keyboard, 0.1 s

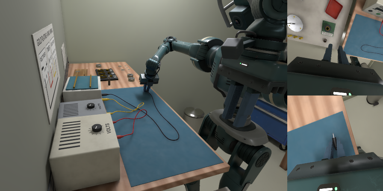R 38 437 1064, -11 90 42, 97 1 24, 12. L 191 179 312, -9 100 -3, -34 0 94, 20. Base. Camera 453, 2 41 91, 100 -5 0

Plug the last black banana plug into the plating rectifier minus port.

R> a1 r14 s5 q2 x12
